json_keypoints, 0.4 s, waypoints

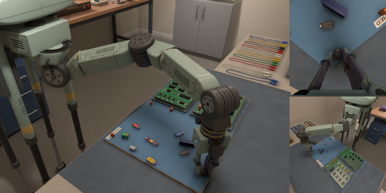R 853 -111 30, 0 0 -100, 80 61 0, 26. Base. Camera 877 -584 585, -35 75 -56, 90 43 1
{"arm": {"points": [853.6, -111.2, 149.9, 835.1, -125.0, 30.0, 871.4, -97.4, 29.9]}, "base": [0.0, 0.0, 0.000]}

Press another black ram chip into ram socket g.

{"arm": {"points": [853.7, -111.3, 150.2, 845.4, -117.3, 30.2, 861.3, -105.2, 30.2]}, "base": [-0.4, -0.2, 0.000]}
